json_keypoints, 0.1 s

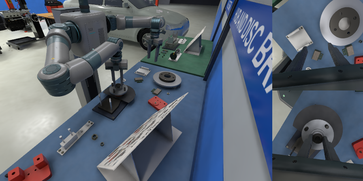R 421 -179 127, 0 0 -100, 87 50 0, 36. L 500 200 180, 0 0 -100, 92 -38 0, 71. Base. Camera 838 -722 607, -36 70 -62, 88 48 2
{"right": {"points": [420.9, -178.6, 246.9, 396.6, -192.5, 126.9, 445.0, -164.6, 126.9]}, "left": {"points": [500.2, 200.2, 300.2, 542.3, 183.1, 180.2, 458.2, 217.8, 180.2]}, "base": [0.0, 0.0, 0.000]}

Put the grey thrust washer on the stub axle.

{"right": {"points": [420.7, -179.1, 239.5, 412.0, -184.0, 119.5, 429.6, -173.8, 119.6]}, "left": {"points": [500.1, 199.8, 300.3, 542.2, 182.8, 180.3, 458.1, 217.5, 180.3]}}
